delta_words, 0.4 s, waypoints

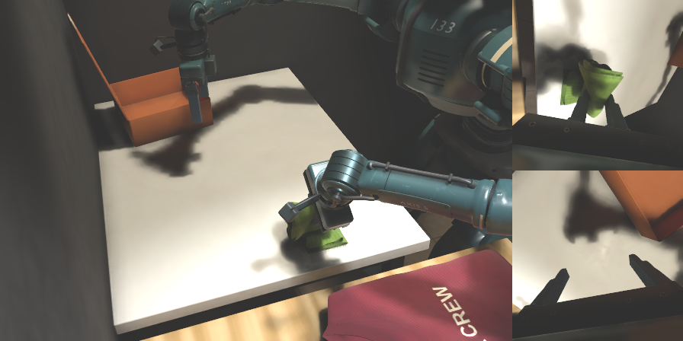R -164 576 1046, 0 100 0, 5 0 100, 110. L 69 644 737, -16 81 56, -23 -58 78, 28. Base. Camera 715, -4 59 80, 100 6 0

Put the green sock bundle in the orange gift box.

R right 54 down 10 near 72 ccw 5 L right 16 up 16 near 49 tipnear 7 ccw 1 tipleft 1 open 31 B500500500
